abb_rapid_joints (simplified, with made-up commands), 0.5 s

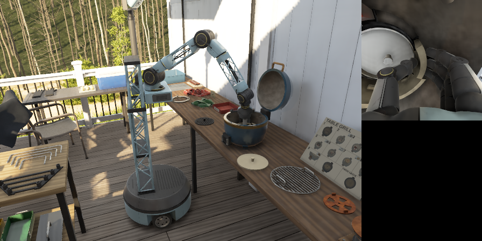R joints 38 52 -1 94 36 45 -135, 665 -346 113, 19 37 -91, 34 84 42, 20, tips 0 -22 176, 30 17 177, 0 20 178, -30 17 177. Torso joints 614. Base. Camera -113 -1984 894, 17 91 -38, 98 -20 -5
MoveAbsJ [38.3,52.3,-1.0,94.3,36.5,45.0,-135.2], v10, fine, tool0;
g_MoveTo 19.5;
Set_thumb [0.0,-22.4,175.7];
Set_index [30.3,17.5,176.8];
Set_middle [0.0,20.5,178.1];
Set_ring [-30.3,17.5,177.1];
Set_torso [614.0];
Set_base [0.0,0.0,0.0];

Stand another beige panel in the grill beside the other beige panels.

MoveAbsJ [42.5,55.5,2.3,90.1,37.9,52.9,-136.7], v40, fine, tool0;
g_MoveTo 22.8;
Set_thumb [0.0,-22.6,175.6];
Set_index [30.3,17.7,176.7];
Set_middle [0.0,23.2,178.2];
Set_ring [-30.3,17.5,177.0];
Set_base [0.2,0.0,0.0];
